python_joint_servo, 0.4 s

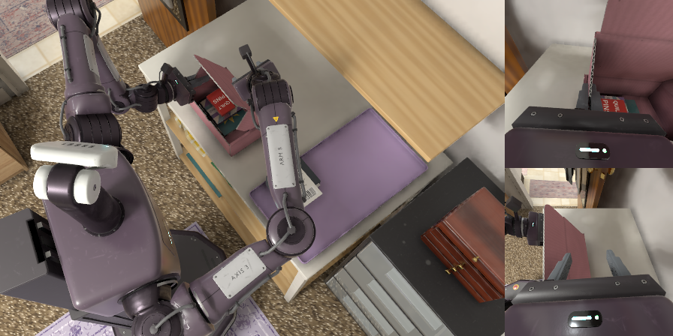R joints 96 -8 -83 68 -52 8 -111, 483 304 283, 7 71 -70, 97 11 22, 67. L joints 147 69 130 126 72 -31 -100, 398 451 115, 92 20 -35, 21 -98 0, 2. Torso joints 687. Base. Camera 210 -328 1312, 15 34 -93, 91 -42 0
right.servo_j([1.679, -0.136, -1.455, 1.182, -0.909, 0.147, -1.937])
right.gripper.move(0.067)
left.servo_j([2.573, 1.211, 2.264, 2.206, 1.253, -0.543, -1.751])
left.gripper.move(0.002)
torso.move(0.687)
base.move(0.000, 0.000, 0.000)

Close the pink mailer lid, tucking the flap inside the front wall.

right.servo_j([1.729, -0.334, -1.508, 0.922, -0.911, 0.289, -2.027])
left.servo_j([2.575, 1.202, 2.270, 2.205, 1.223, -0.553, -1.726])
left.gripper.move(0.000)
